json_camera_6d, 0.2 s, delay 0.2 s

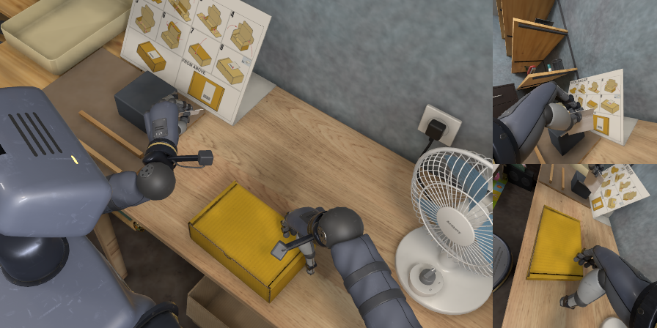R 106 171 1119, 3 67 74, -39 -67 63, 80, tips 15 -1 125, 21 95 125, 4 94 126, -12 95 122, -28 95 107. L -134 -116 1230, 27 -24 93, 27 95 17, 0, tips 15 -40 124, 24 -50 125, 6 -52 125, -10 -42 56, -22 -41 51. Base. Camera 1116, 1 -60 -80
{"right": {"position": [0.106, 0.171, 1.119], "rotation": [-0.920, 0.310, -0.239, -0.390, -0.672, 0.629], "gripper": 0.080, "thumb": [0.015, -0.001, 0.125], "index": [0.021, 0.095, 0.125], "middle": [0.004, 0.094, 0.126], "ring": [-0.012, 0.095, 0.122], "little": [-0.028, 0.095, 0.107]}, "left": {"position": [-0.134, -0.116, 1.230], "rotation": [0.926, -0.204, -0.317, 0.267, 0.948, 0.170], "gripper": 0.000, "thumb": [0.015, -0.040, 0.124], "index": [0.024, -0.050, 0.125], "middle": [0.006, -0.052, 0.125], "ring": [-0.010, -0.042, 0.056], "little": [-0.022, -0.041, 0.051]}, "base": [0.000, 0.000, 0.000]}

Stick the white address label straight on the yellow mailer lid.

{"right": {"position": [0.106, 0.171, 1.119], "rotation": [-0.920, 0.310, -0.239, -0.390, -0.673, 0.629], "gripper": 0.080, "thumb": [0.015, -0.001, 0.125], "index": [0.021, 0.094, 0.125], "middle": [0.004, 0.094, 0.126], "ring": [-0.012, 0.095, 0.122], "little": [-0.028, 0.095, 0.107]}, "left": {"position": [-0.093, -0.059, 1.194], "rotation": [0.871, 0.008, -0.491, 0.073, 0.987, 0.145], "gripper": 0.000, "thumb": [0.016, -0.051, 0.120], "index": [0.022, -0.044, 0.123], "middle": [0.005, -0.047, 0.123], "ring": [-0.010, -0.043, 0.056], "little": [-0.022, -0.042, 0.051]}, "base": [0.000, 0.000, 0.000]}
